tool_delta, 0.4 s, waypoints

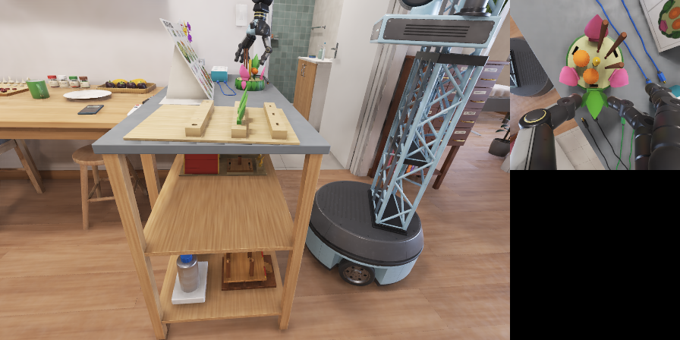R 9 93 1327, -6 99 -13, -92 0 40, 42, tips 0 -35 176, 30 95 176, 0 31 178, -30 95 176. Base. Camera 1072, 2 48 87, 100 -5 0

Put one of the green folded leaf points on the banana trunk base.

R500500503500500500485t500510497i500500500m500483496r500501500 B500500500
